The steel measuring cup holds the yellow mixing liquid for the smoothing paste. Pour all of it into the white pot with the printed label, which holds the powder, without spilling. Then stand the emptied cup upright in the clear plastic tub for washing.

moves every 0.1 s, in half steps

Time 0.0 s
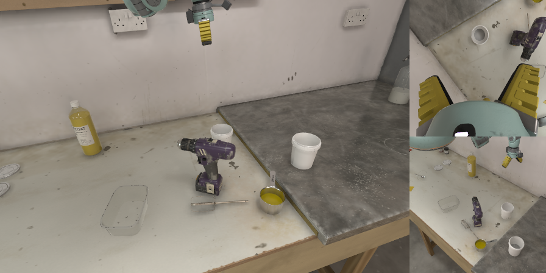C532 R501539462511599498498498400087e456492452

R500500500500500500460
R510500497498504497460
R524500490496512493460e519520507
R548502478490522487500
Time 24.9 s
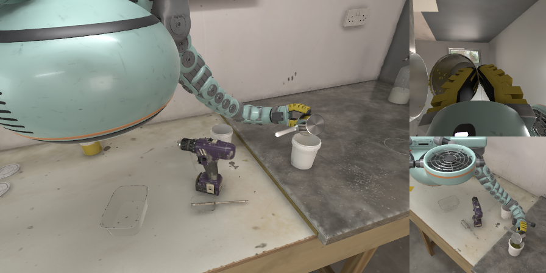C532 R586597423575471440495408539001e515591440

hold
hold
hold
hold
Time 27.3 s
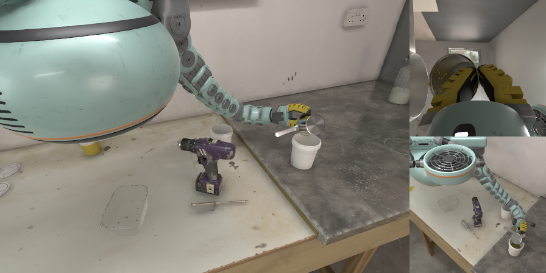C532 R586597423575471440495408539001e515591440

hold
hold
hold
hold
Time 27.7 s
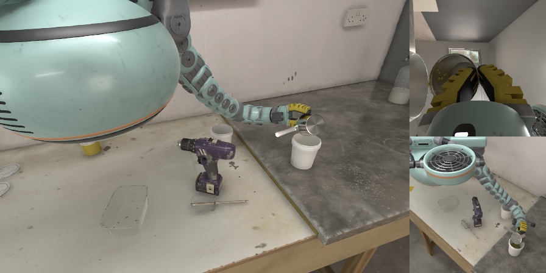C532 R586597423575471440495408539001e515591440

hold
hold
hold
hold
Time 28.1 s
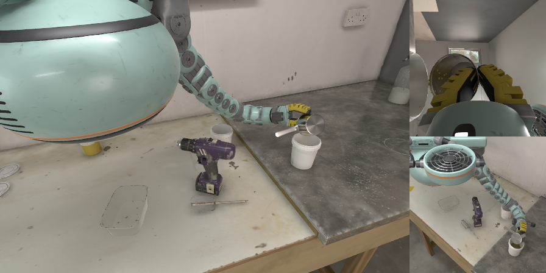C532 R586597423575471440495408539001e515591440

hold
hold
hold
hold
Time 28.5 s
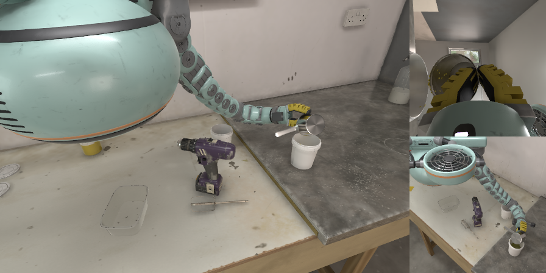C532 R586597423575471440495408539001e515591440

hold
hold
hold
hold
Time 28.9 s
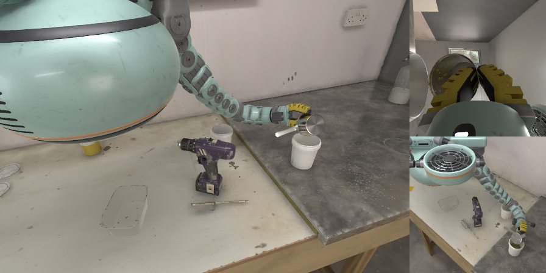C532 R586597423575471440495408539001e515591440

hold
hold
hold
hold
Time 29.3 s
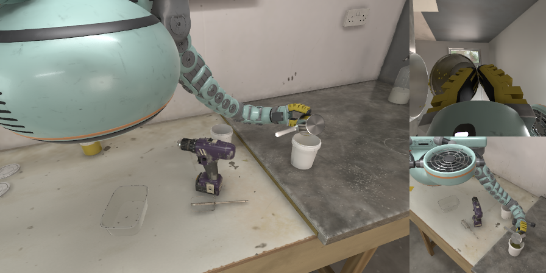C532 R586597423575471440495408539001e515591440

hold
hold
hold
hold
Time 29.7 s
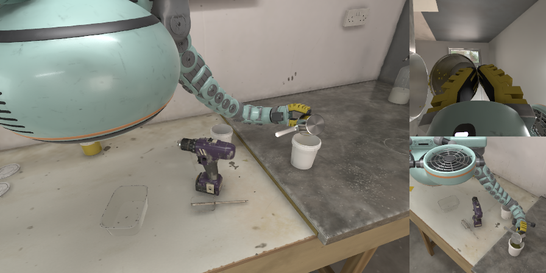C532 R586597423575471440495408539001e515591440

hold
hold
hold
hold
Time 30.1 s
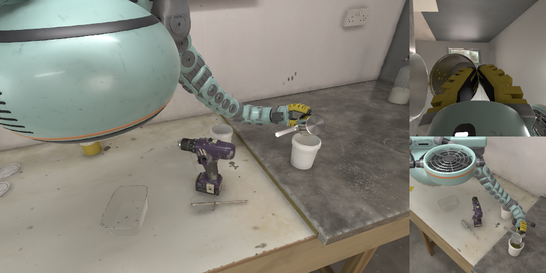C532 R586597423575471440495408539001e515591440

hold
hold
hold
hold
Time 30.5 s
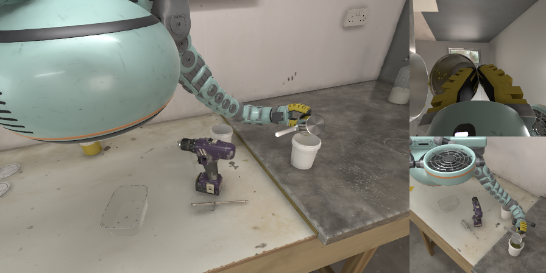C532 R586597423575471440495408539001e515591440

hold
hold
hold
hold
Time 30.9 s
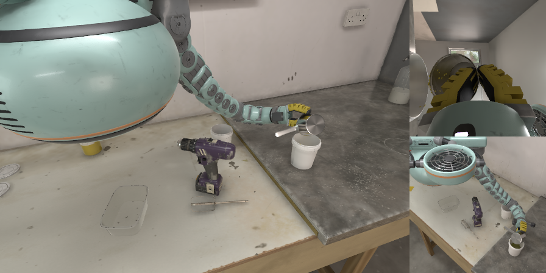C532 R586597423575471440495408539001e515591440

hold
hold
hold
hold
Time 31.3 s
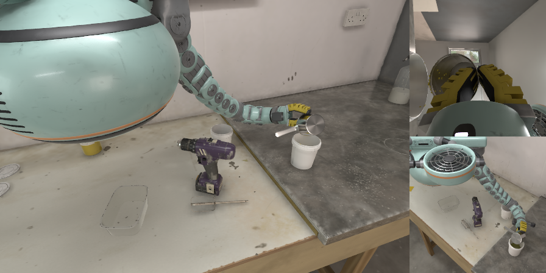C532 R586597423575471440495408539001e515591440

hold
hold
hold
hold
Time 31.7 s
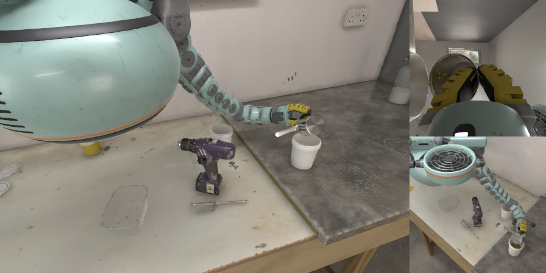C532 R586597423575471440495408539001e515591440

hold
hold
hold
hold
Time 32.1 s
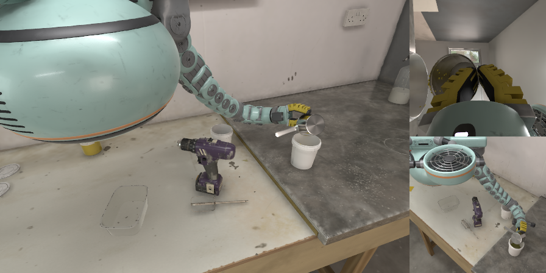C532 R586597423575471440495408539001e515591440

hold
hold
hold
hold
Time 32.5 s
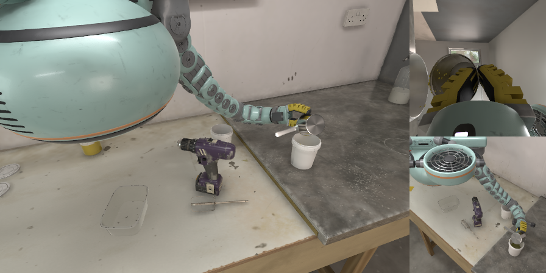C532 R586597423575471440495408539001e515591440

hold
hold
hold
hold
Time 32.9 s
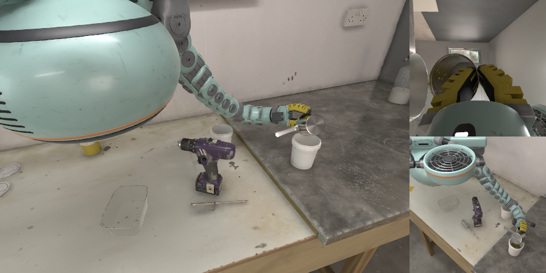C532 R586597423575471440495408539001e515591440

hold
hold
hold
hold
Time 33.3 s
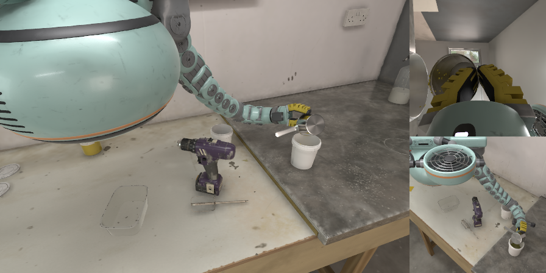C532 R586597423575471440495408539001e515591440

hold
R501498497505500501500
R501496495513500502500
R501496490520500502500
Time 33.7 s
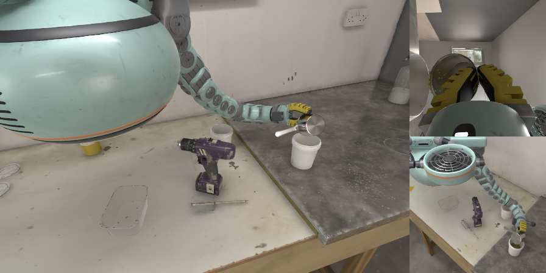C532 R586597422575475438496406533001e514592439

R502494487525500503500
R502494485527500507500
R501496483529500506500
R503498486531500505500
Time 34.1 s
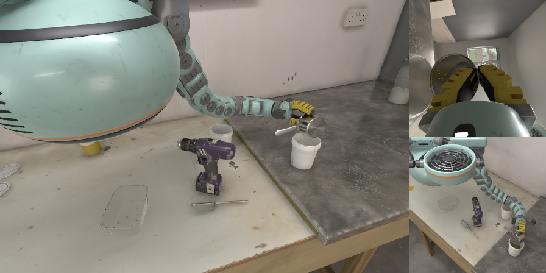C532 R587596419575492435500401512001e511592437

R501500483528500504500
R502498485528500504500
R502498485531500505500
R504500484531500505500
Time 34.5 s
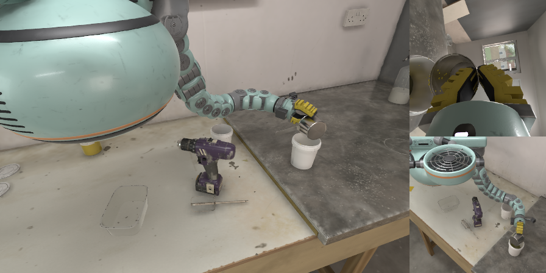C532 R587595416575509435504401490001e510590436

R501502483528500504500
R502504487521500504500
R502500492514502501500
R501500497507500500500
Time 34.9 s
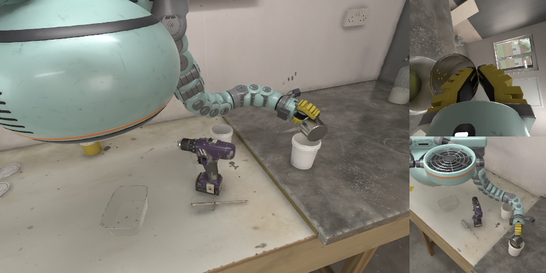C532 R588596414575520436505403476001e509588436

hold
hold
hold
hold
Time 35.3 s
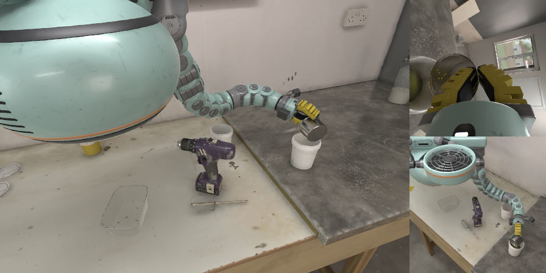C532 R587596414575520437506403476001e509588436

hold
hold
R502498499
R502490499e502490499
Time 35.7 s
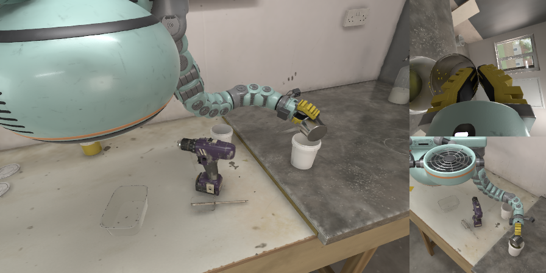C532 R588596413575520437506403476001e509588436

R500478500e502478499
R499464503e500464500
R500456500e501456502
R500446500e501452502
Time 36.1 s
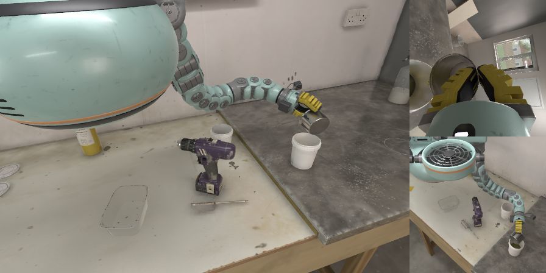C532 R588588413575520437506403476001e509581436

R500444500e501452502
R500450500e501454502
R502456499e502456499
R500454500e502456499
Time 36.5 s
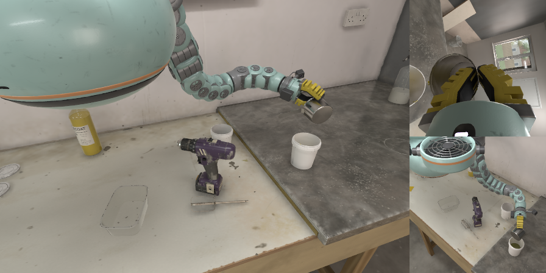C532 R588577414575520437506403476001e509572436

R500454500e501454502
R500456500e501454502
R500456500e502456499
R500454500e502456499
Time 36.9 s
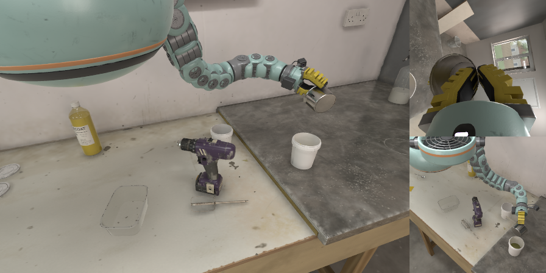C532 R588567414575520437506403476001e509562436

R500454500e500456500
R500456500e500456500
R500458500e500456500
R500458500e500456500
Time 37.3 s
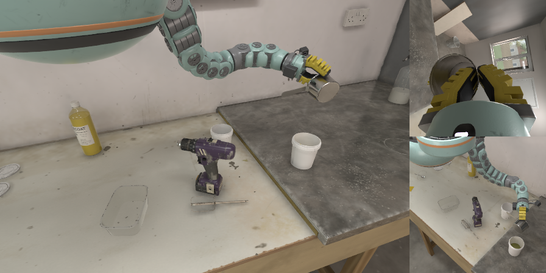C532 R588558414575520437506403476001e509553436

R500460500e502458499
R500470500e501462497
R500484500e501476497
Re502492499
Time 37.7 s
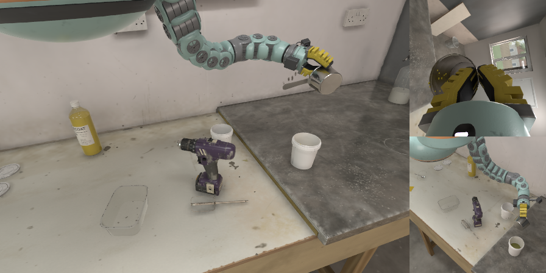C532 R588553414575520437506403476001e509545435

hold
R500498500
hold
hold
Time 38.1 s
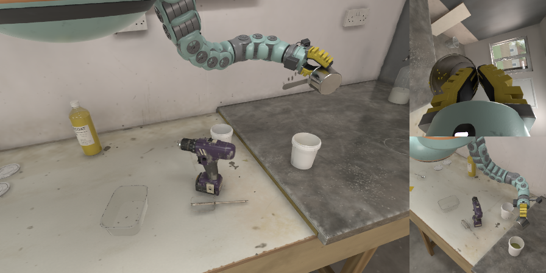C532 R588553414575520437506403476001e509545435

hold
hold
hold
R499500494508502502500
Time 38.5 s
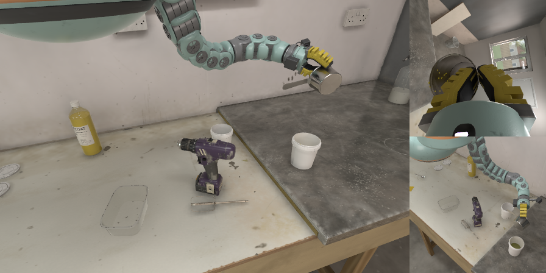C532 R588553413575521437506403475001e509545435

R497504483518504503500
R488508461531508500500
R476514437538514498500
R464520417539520495500
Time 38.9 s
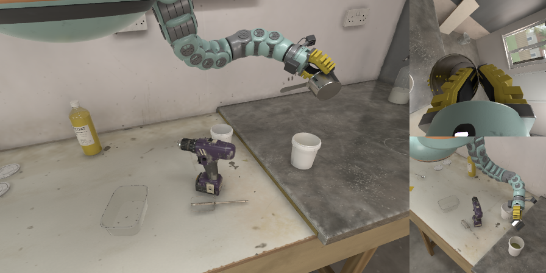C532 R584555404570536438503412453001e508543434

R453524407535526493500
R446524407532530490500
R442526411530532489500
R438526413528534488500e479508473
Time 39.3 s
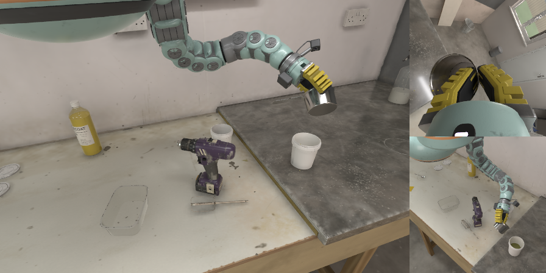C532 R573560384559546434485426435001e503544429

R433530417526534489500
R429528421522538487500
R425530426521540485500
R421534431521540485500
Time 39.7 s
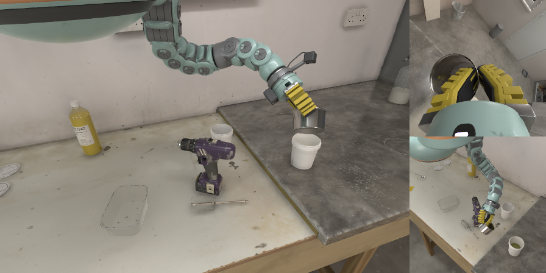C532 R558567368545553428459440431001e498545424

R417532433520542483500
R413534441518544484500
R411536446516544483500
R408538453516546483500
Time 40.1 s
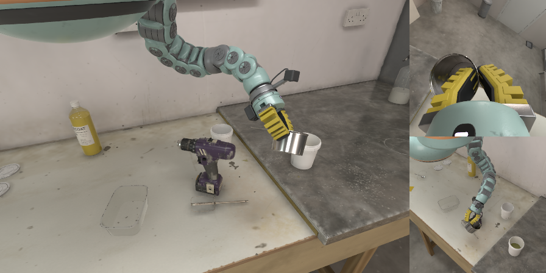C532 R539575355528558424432456441001e494546422

R406538456515548482500
R406538464515548482500
R401540471513550483500
R399540477512550481500
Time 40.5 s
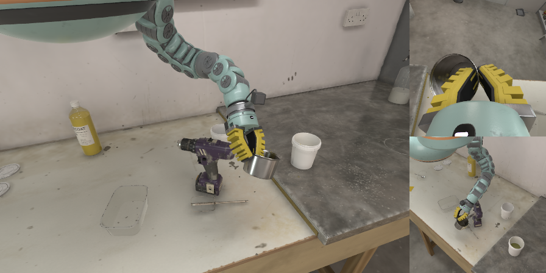C532 R519583348509563423410471466001e491547421

R398540482512550481500
R398542489510550482500
R400542497507552481500
R400544504507552481500
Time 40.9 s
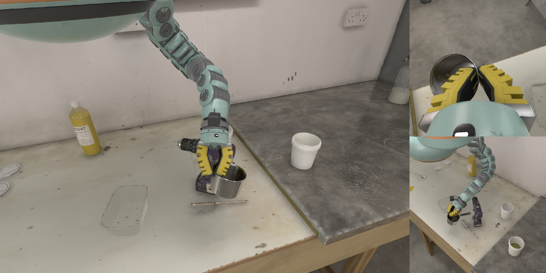C532 R498592346490569428401486501001e490548421

R397544511509550483500
R397542515507550481500e476516496
R401542518506550482500e459522494
R401544525506550482500e440524494
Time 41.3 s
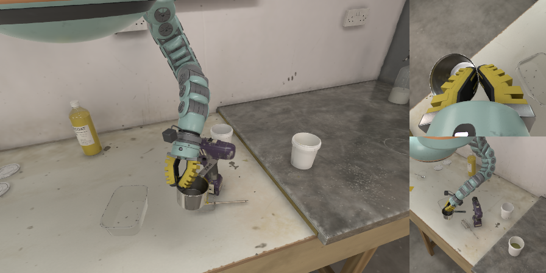C532 R476601349475575438407498536001e484551421

R402542531504548484500e428520497
R404540535502548485500e425512499
R406542538502548485500e426506498
R408542541502546487500e429500499
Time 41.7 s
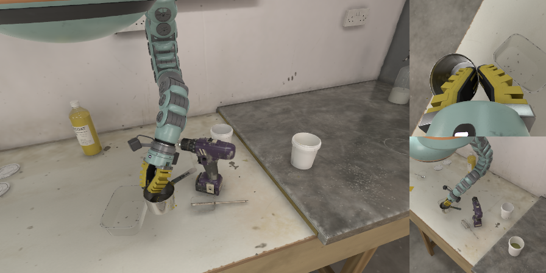C532 R456610356465579451425507566001e469554420

R411542547503542489500e432496499
R419538547500538493500e439494500
R430532542500534496500e450494498
R448526534499526498500e462498495
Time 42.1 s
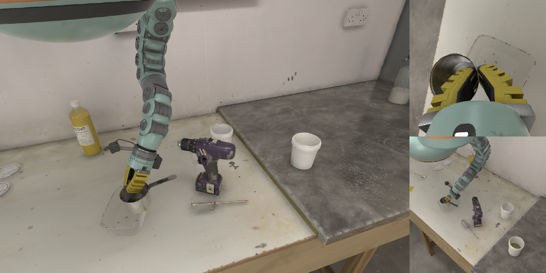C532 R439618366456581462445510583001e456553420

R466516521500518500500e474498495
R483508510
hold
hold
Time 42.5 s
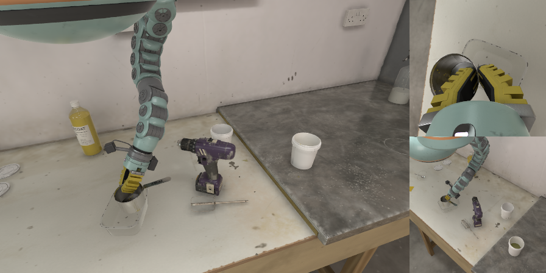C532 R436620368454581464450509586001e452553419

hold
hold
hold
hold
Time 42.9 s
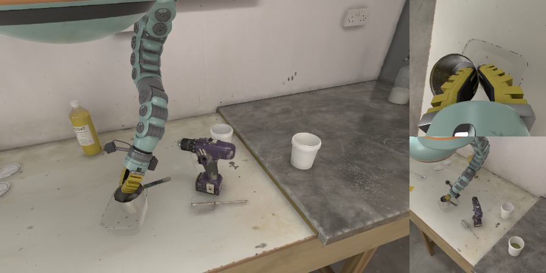C532 R436620368454581464450509586001e453553419

hold
hold
hold
hold
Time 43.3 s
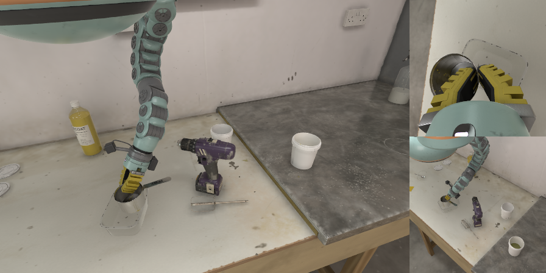C532 R436620368454581464449509586001e453553419

hold
hold
hold
hold
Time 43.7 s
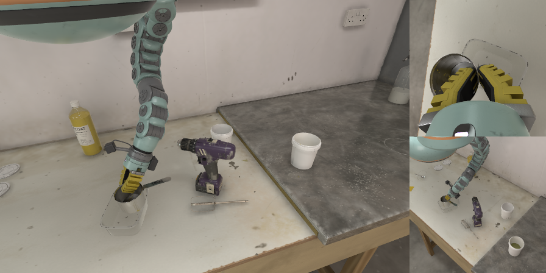C532 R436620368454581464449509586001e453553419

hold
hold
hold
hold
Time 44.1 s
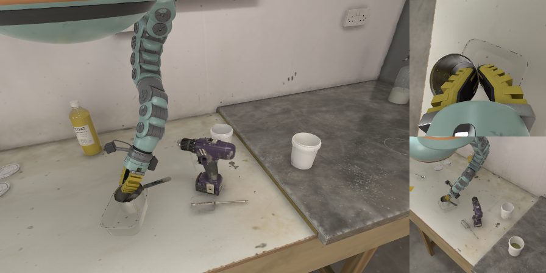C532 R436620368454581464449509586001e453553419

hold
hold
hold
hold
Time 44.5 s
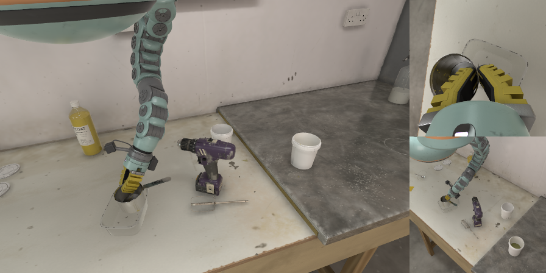C532 R436620368454581464449509586001e453553419

hold
hold
hold
hold
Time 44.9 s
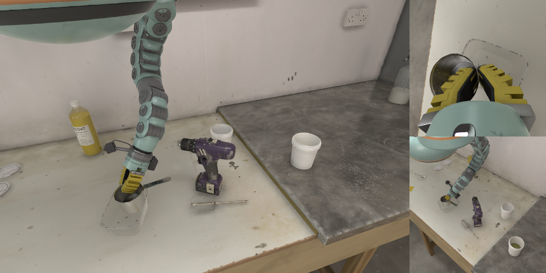C532 R436620368454581464449509586001e453553419

hold
hold
hold
hold
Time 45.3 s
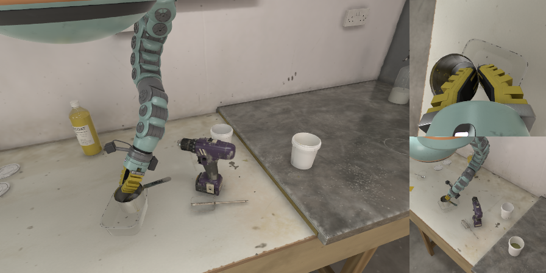C532 R436620368454581464449509586001e453553419

hold
hold
hold
hold
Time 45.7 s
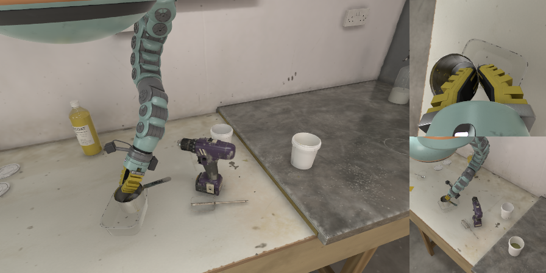C532 R436620368454581464449509586001e453553419

hold
hold
hold
hold
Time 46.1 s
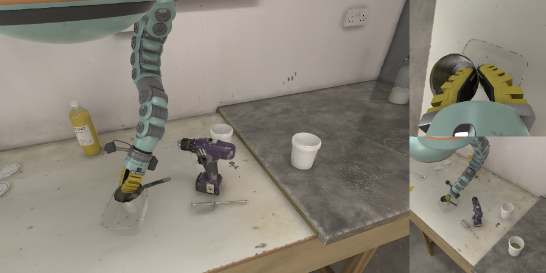C532 R436620368454581464449509586001e453553419

hold
hold
hold
hold
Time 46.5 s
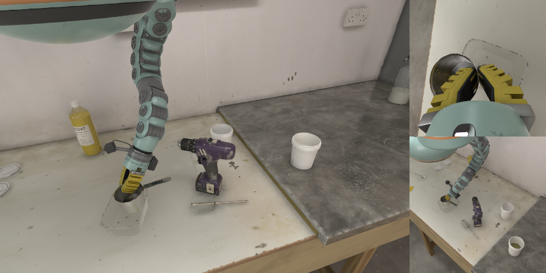C532 R436620368454581464449509586001e453553419

hold
hold
hold
hold
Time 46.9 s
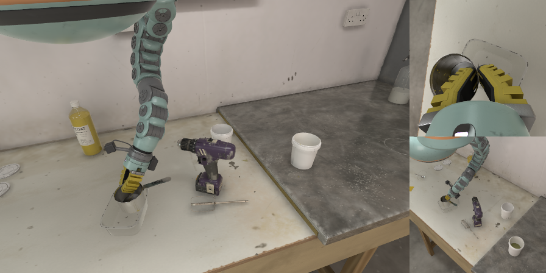C532 R436620368454581464449509586001e453553419

hold
hold
hold
hold
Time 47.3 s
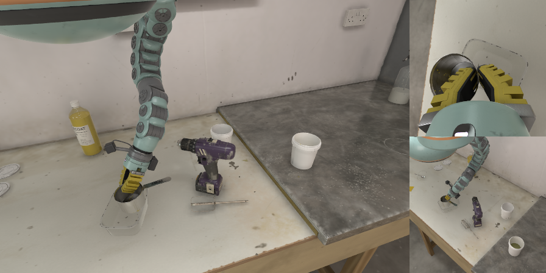C532 R436620368454581464449509586001e453553419

hold
hold
hold
hold
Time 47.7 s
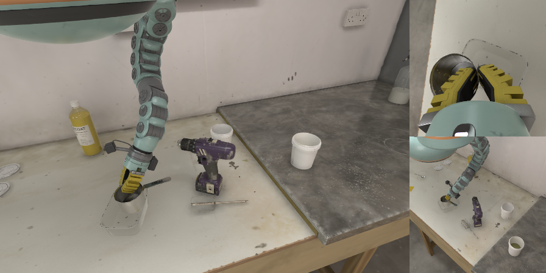C532 R436620368454581464449509586001e453553419

hold
hold
hold
hold
